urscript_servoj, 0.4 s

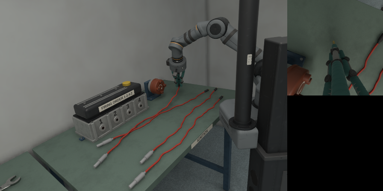R joints 16 -74 42 75 -43 63 31, 564 321 70, 40 -3 -92, 37 -91 19, 16. Torso joints 673. Base. Camera -711 444 544, 92 8 -38, 4 -99 -13
servoj([0.2876, -1.2946, 0.7393, 1.3172, -0.7461, 1.0938, 0.5330])
rq_move(223)
set_torso([0.673])
set_base([0.000, 0.000, 0.0000])

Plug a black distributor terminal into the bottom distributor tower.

servoj([0.3579, -1.3526, 0.6433, 1.4215, -0.6285, 0.9503, 0.2403])
rq_move(255)
set_base([0.000, 0.000, -0.0001])
